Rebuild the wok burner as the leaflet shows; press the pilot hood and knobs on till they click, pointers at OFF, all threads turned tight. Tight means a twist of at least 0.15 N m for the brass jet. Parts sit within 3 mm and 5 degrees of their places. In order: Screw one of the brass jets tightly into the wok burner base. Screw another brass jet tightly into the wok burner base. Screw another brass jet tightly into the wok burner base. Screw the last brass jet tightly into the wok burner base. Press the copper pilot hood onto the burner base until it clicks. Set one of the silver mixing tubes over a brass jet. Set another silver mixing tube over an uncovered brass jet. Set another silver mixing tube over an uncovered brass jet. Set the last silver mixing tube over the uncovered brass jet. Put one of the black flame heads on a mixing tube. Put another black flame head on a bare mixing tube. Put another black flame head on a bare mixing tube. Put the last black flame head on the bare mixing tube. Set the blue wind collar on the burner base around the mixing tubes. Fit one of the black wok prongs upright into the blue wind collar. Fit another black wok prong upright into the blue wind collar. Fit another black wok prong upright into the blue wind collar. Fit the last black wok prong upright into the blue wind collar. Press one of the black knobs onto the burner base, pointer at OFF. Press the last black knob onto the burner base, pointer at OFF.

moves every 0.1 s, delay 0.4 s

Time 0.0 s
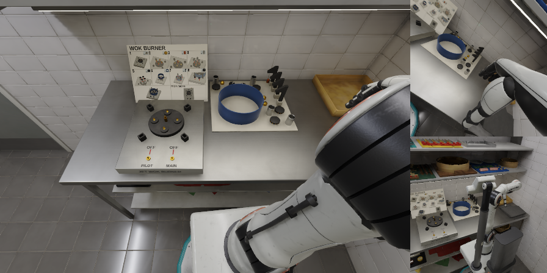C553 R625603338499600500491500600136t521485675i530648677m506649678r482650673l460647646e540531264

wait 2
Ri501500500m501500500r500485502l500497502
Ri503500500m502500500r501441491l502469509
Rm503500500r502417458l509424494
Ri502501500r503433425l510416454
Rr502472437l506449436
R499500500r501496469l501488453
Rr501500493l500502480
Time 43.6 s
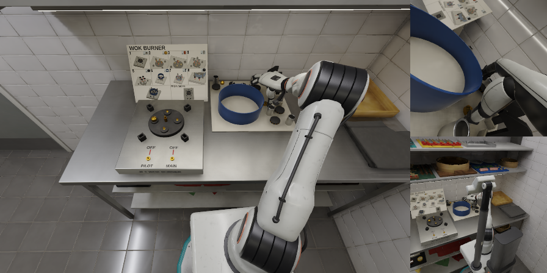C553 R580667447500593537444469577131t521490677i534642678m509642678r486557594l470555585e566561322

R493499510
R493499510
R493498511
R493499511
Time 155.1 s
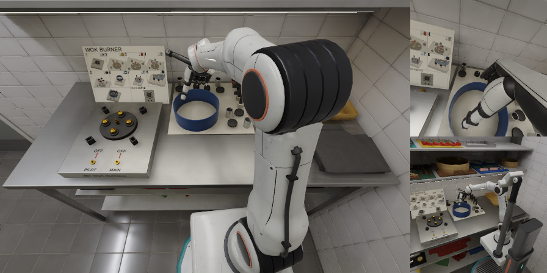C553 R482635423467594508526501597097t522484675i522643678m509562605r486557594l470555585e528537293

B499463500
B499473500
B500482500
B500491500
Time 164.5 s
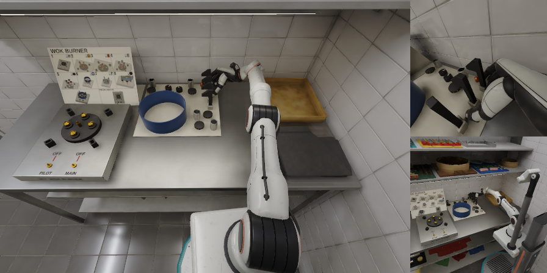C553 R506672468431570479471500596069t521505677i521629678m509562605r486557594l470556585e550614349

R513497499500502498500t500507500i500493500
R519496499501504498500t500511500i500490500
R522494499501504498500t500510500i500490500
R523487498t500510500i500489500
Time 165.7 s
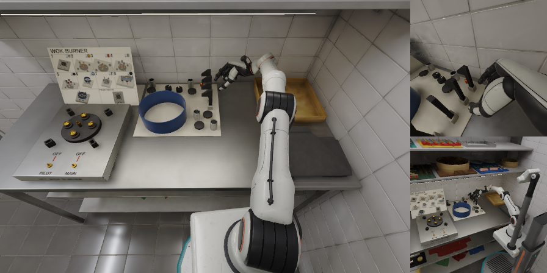C553 R522660467434574487479499598042t521526677i521617678m509562605r486557594l470556585e555595345

R462468493512500477500t500501500i500498500m500499500r500501500l501500500
R441480496513498475500t500502500i500496500m500500501r500500501
R431490497512496476500i500494500m500500501l500500501
R435498499511495478500t500502500i500488500
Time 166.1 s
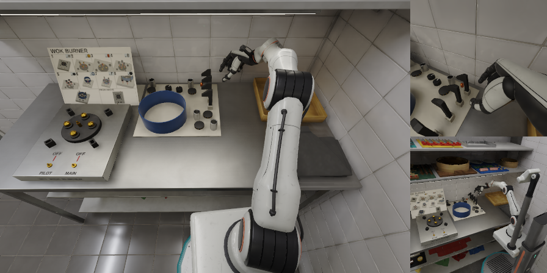C553 R527644464448586499484492598032t521537677i521619678m509562605r486557594l470556585e551570334

R447501501509495481500i500488500
R460502502507495483500t500502500i500488500
R470504503505496485500t500499500i500491500
R477506504504496485500t501513497i502487497m500500498r500501497l501500498
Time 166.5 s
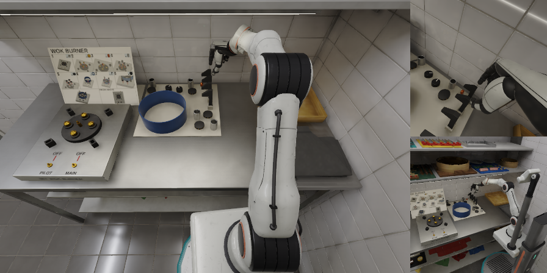C553 R508635463479597515478480596026t521539677i521611678m509562606r486557594l470556585e536555323

R483509504503496484500t500501500i500497500m500501500r499500500l501500500
R488512506502497483500t500501500i500497500
R492517509501497480500t501510497i501486497m500500498r500500498l500500498
R497524513501498478500t499497501i499499500m500500501r501500500l500499500
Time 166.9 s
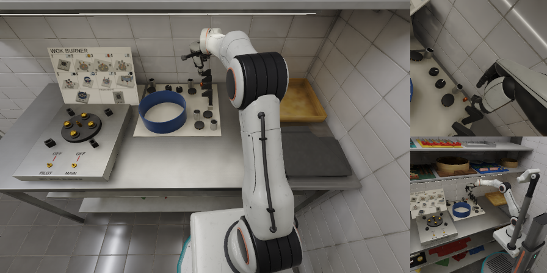C553 R491637465504597524466478591017t522541677i522596678m509562605r486557594l470556585e526556322

R502533517500500478500r500500501l500500501
R507538519499502481500t499491502
R511539519498503484500
R511532515499503489500
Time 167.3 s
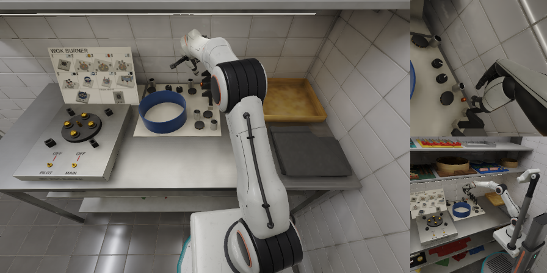C553 R487642468527592527457486589006t522548675i523587677m509562604r486557593l470556584e518562327

R509523510499502493500
R506511505500501496500
R504505502
hold
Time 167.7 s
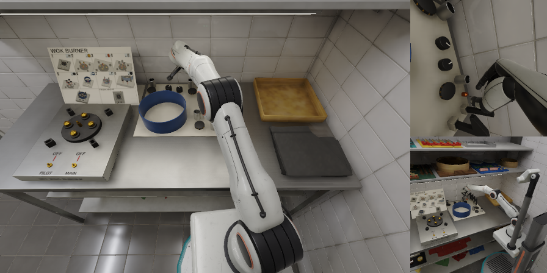C553 R490657476552582524457501590013t521542677i522590678m509562606r486557594l470555585e510581337

hold
hold
hold
hold
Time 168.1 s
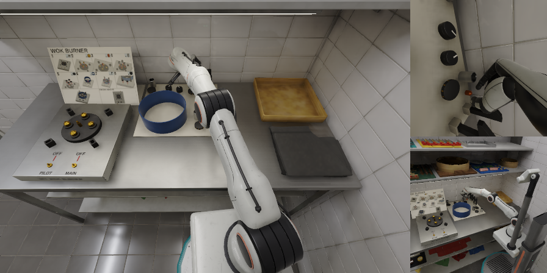C553 R493664479558578522459505591013t521542676i522590678m509562606r486557594l470556585e509591341

R502499499
hold
R502498499
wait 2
R502505500i500501500m499499500
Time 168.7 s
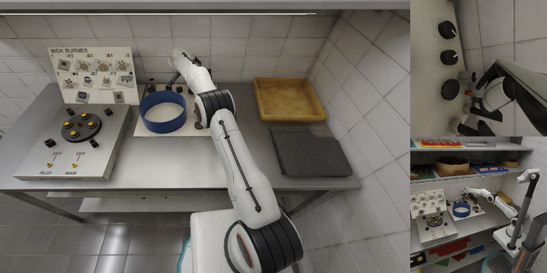C553 R493664479558578522459505591013t521542676i522590678m509562606r486557594l470556585e509591341

R503510501
R504514502
R505513502i500501500
R505513502
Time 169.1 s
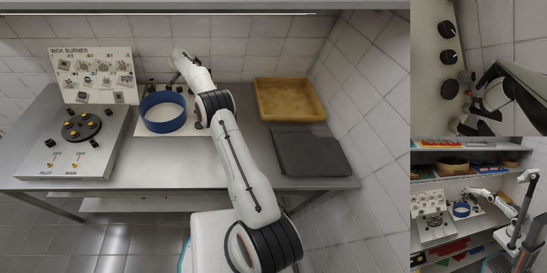C553 R493664479558578522459505591013t521542676i522590678m509562606r486557594l470556585e509591341

R504510502
R502506500i500501500m499500499
hold
R501498499i500501500
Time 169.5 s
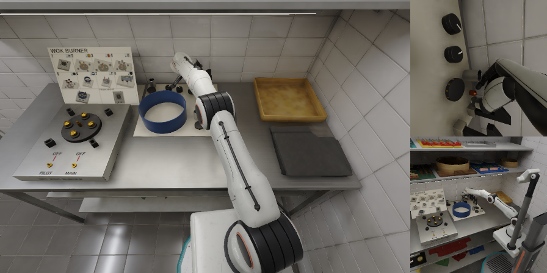C553 R495670480558578522459505591013t521542676i522590678m508562606r486557594l470556585e509595342

Ri500501500m499500500
Rt500503500i501500500
Rt500508500i501495501
Rt500501500i501500501
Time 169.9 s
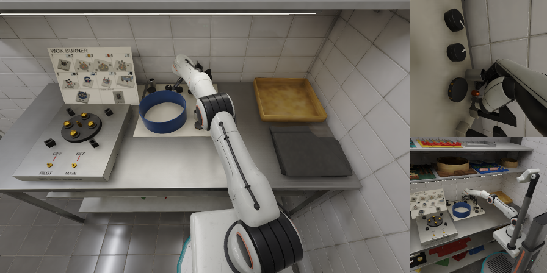C553 R495673481558578522459505591013t521542676i523590678m508562606r486557594l470556585e509597343

Rt501509498i502492498m499500498r500500498l501500498
Rt502521494i504480493m499499495r500500496l501500496
Rt503532489i505470488m499500495r500500496
Rt503529489i504468487m500500495r500500496l501501496
Rt504524490i497468486m501500496r500500496l501501496
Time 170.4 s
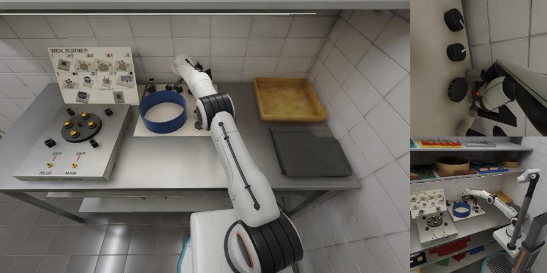C553 R495673481558578522459505591007t521547677i524587678m507562606r486557594l470556585e509597343

Rt506518492i485474488m502500496r500501496
Rt507511496i487480491m502500496r500501496l500501497
Rt503504499i492489495m501500496r500501496l500501497
Rt506504499i496487494m501500496r500501496l500501497
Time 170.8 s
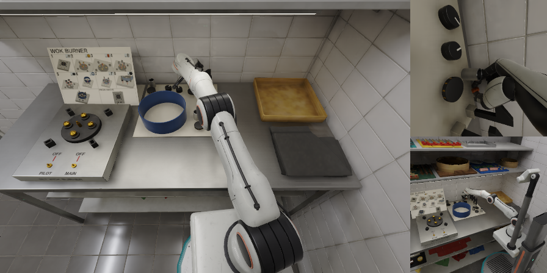C553 R496670483559578524459503591000t519562672i544583678m506562600r486557589l470556581e510597343

Rt504479510i491514505m500500511r500500510l500498509
Rt507488506i494505502m501499509r500500508l501498507
Rt506478508i493512504m500500510r500500509l501499507
Rt506480507i499510504m500500503
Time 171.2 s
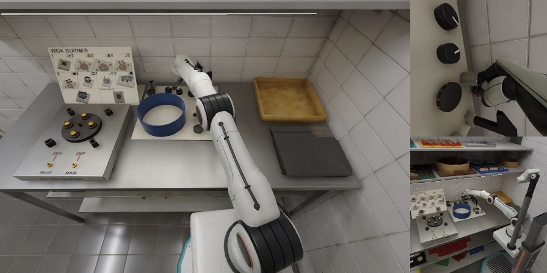C553 R495673481558578522459505591000t517576667i532569673m508562595r486557584l470558576e509596343

Rt506480507i499511504l500500502
Rt507487504
Rt504496501i499501501
Ri499500500
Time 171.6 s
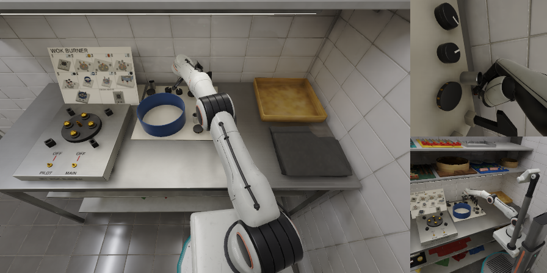C553 R495673481558578522459505591000t511571669i525571674m509562603r486557592l470556583e509597343

Rt502500501
hold
Ri499500500
Rt501501500
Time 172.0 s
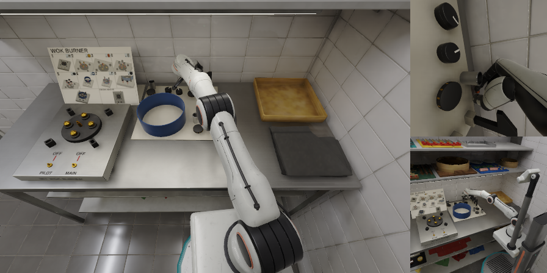C553 R495673481558578522459505591000t519551676i524582679m509562605r486557594l470556585e509597343

R501497498t501496500i499504500
R499492498t500491500i498509500
R497487497i499509500
R496484496
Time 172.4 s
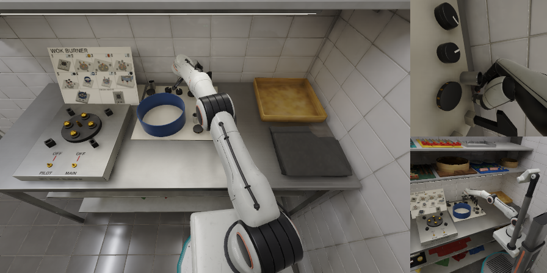C553 R495673481558578522459505591000t521551677i523582678m509562605r486557594l470556585e509597343

R497484495
R498485496
R499488497
R500494497
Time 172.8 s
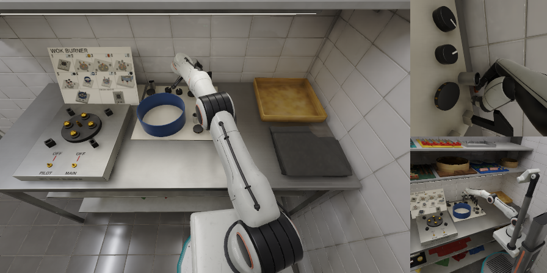C553 R494670481558578522459505591010t521544677i522588678m509562605r486557594l470556585e509595342

hold
hold
R497496497499501502500
R491493494499503504500
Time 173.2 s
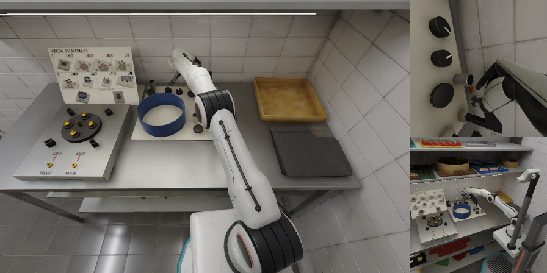C553 R493664479558578522459505591012t521542677i522590678m509562605r486557594l470556585e509592341

R483488489498507508500
R476484485496510512500i500501500
R470483482495513516500m499500500
R467486481494515520500
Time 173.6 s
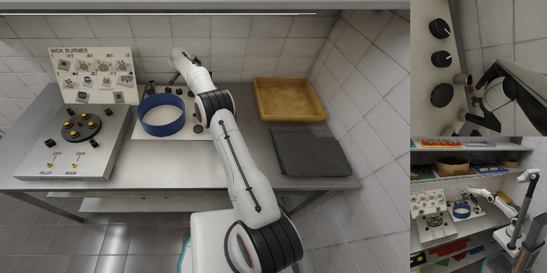C553 R492664479558579521459505591012t521542677i522590678m509562605r486557594l470556585e509591341

R470492481493516523500
R475497483493515523500i500501500
R481501485494512522500
R486503488495510519500i500501500
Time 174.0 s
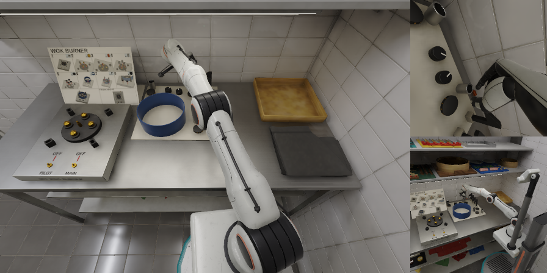C553 R481658473546588510471504596013t521542677i522590678m508562605r486557594l470556585e506593340

R492502491497508514500i500501500m499500500
R495502494498505509500
Ri500501500
Ri500501500m499500500
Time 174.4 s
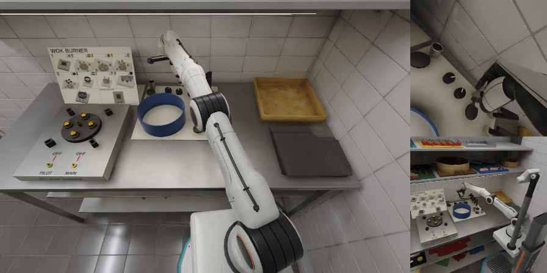C553 R467658465515599495491506599013t521542677i523590678m508562606r486557594l470556585e506593340

R501498499i501501500
hold
Ri501501500m499499499
Ri501501501
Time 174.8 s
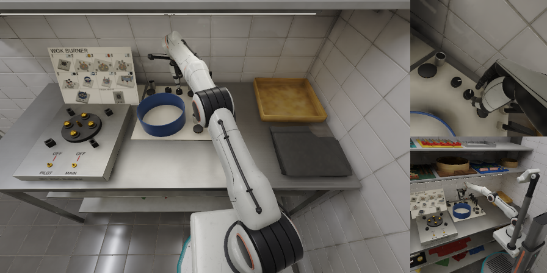C553 R464659463501600491498509600013t521542677i523590678m507562606r486557594l470556585e507588339

R501499498
R500499498i501501500m499500500
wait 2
Rm499500500
hold
